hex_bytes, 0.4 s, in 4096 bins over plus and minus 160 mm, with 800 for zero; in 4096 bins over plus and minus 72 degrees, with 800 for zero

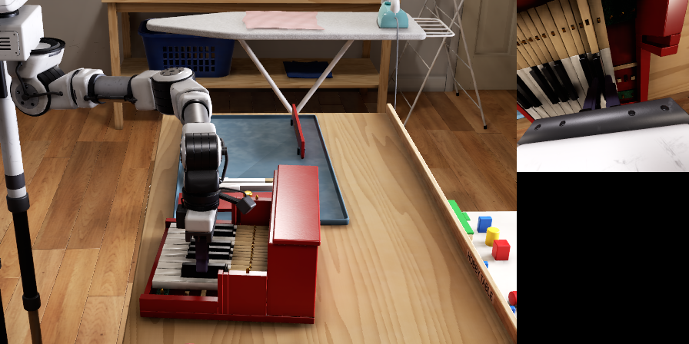R -93 772 1325, 0 100 0, -5 0 -100, 10. Base. Camera 843, 1 40 91, 100 -1 0

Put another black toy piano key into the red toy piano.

801800887800800800F20800800800
